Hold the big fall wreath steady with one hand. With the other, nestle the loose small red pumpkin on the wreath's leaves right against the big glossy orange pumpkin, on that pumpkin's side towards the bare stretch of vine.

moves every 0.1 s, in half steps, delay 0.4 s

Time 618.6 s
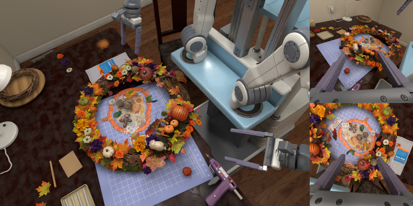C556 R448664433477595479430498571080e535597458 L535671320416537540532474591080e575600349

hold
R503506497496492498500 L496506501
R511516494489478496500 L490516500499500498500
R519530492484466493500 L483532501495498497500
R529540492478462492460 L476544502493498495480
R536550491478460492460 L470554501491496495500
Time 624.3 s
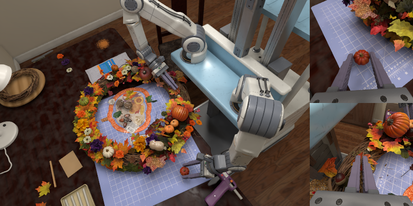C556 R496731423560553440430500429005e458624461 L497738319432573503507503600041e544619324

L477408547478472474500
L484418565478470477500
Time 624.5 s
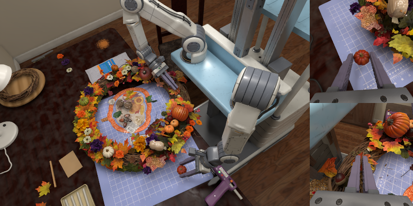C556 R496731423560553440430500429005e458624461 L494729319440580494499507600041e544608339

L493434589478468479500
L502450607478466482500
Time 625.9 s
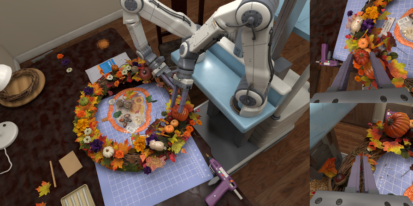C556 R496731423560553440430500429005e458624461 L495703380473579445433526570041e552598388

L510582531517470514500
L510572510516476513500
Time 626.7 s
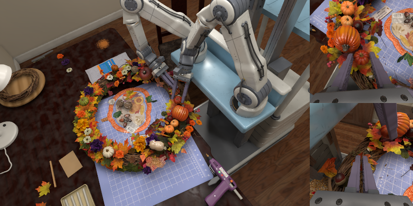C556 R496731423560553440429500429005e458624461 L497722398474583450411500546041e539606405

L508518488
L512524483
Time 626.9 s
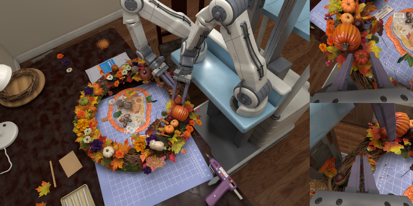C556 R496731423560553440429500429005e458624461 L497723398475583450411500545041e539606405

L509522482499500498500
L506518485
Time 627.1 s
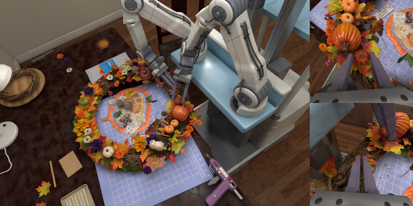C556 R496731423560553440429500429005e458624461 L497723398475583450411500545041e539606405

L503512487500500500510
L501506492500500500507
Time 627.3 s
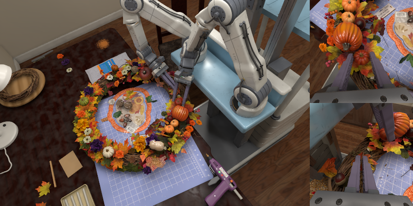C556 R496731423560553440429500429005e458624461 L498725397475583450411500545041e538607406

hold
hold
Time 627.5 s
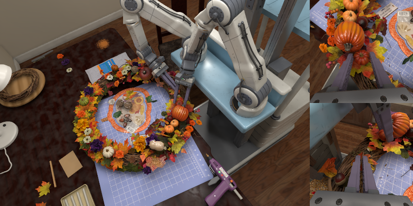C556 R496731423560553440429500429005e458624461 L499727395475583450411501545041e537608406

hold
hold
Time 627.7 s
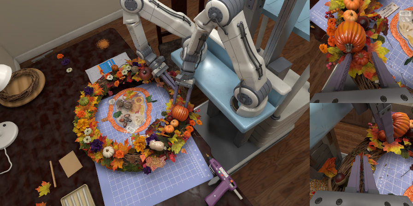C556 R496731423560553440429500429005e458624461 L499728394475583450411500545051e536608406

L501494504500502500500
R500502500 L502488512
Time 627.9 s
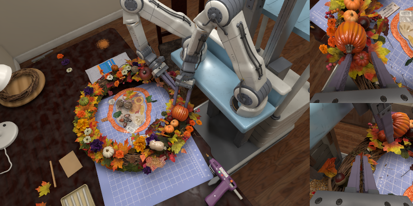C556 R496731423560553440429500429005e458624461 L499728394475583450411501545048e536608406

L502476519502504499500
R500500500501500502513 L501466523
L494454521503504500500
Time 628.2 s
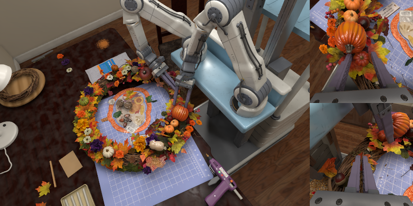C556 R496731423560553440429500429005e458624461 L499728394475583450411501545048e536608406

R501496502 L486444517504506499522
R499488506 L484436508504506499500
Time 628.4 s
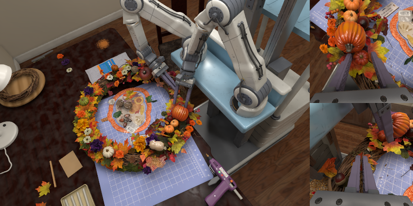C556 R496731423560553440429500429005e458624461 L499726396475583450411500546048e538607406

R495474512500498500532 L484434503503506497500
R485454525 L489436499502506499500
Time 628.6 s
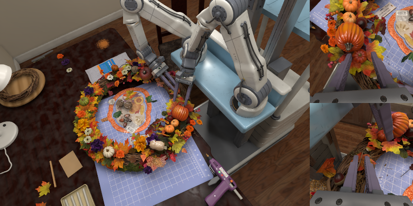C556 R496731423560553440429500429018e458623461 L499722398474583451412500547048e540605404

R475438539 L489440496
R471428550 L493448495
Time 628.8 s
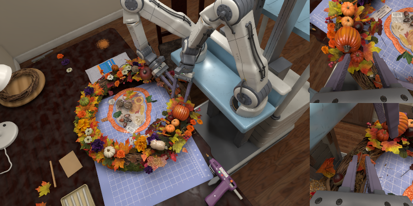C556 R496730423560553440429500429018e459623461 L497717399474584453413500549070e544603400

R469430551 L493458495
R474444544 L497472497
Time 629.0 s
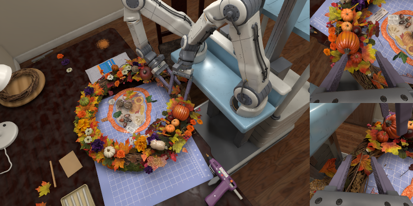C556 R495727425560553441430500429050e462619462 L496711399473585454414500550070e547600396

R480462532 L497482497
R490480519499500498500
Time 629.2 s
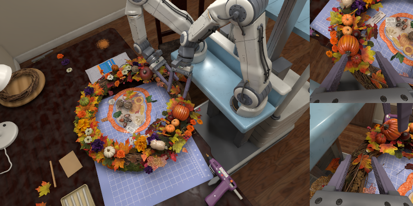C556 R492720429560554441430500429050e468614465 L495706398473585454414500551070e550599393

hold
L500498500
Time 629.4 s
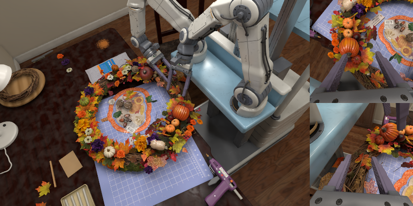C556 R490715434560554441430500429050e473611466 L495703398473585454414500551070e551598391

R500500500
hold
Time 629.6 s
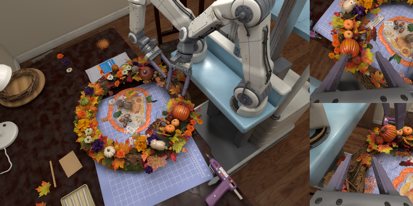C556 R488712436560554441430500429050e475610467 L495702398473585454414500551070e552598391

hold
hold
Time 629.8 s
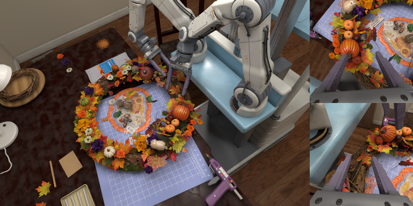C556 R488712436560553441430500429050e475610467 L495702398473585454414500551070e552598391

hold
hold
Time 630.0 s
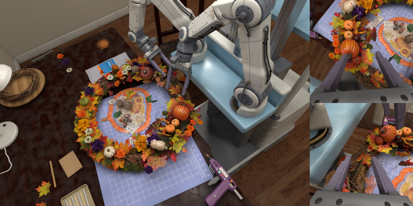C556 R488712436560553441430500429050e475610467 L495702398473585454414500551070e552598391

hold
hold
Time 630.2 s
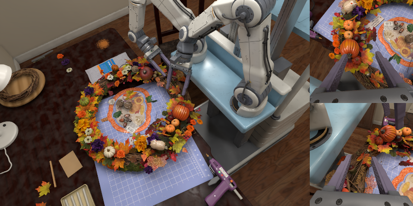C556 R488712436560553441430500429050e475610467 L495702398473585454414500551070e552598391

hold
hold
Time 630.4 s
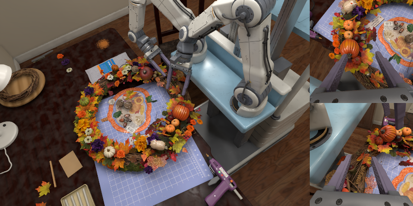C556 R488712436560553441430500429050e475610467 L495702398473585454414500551070e552598391

done
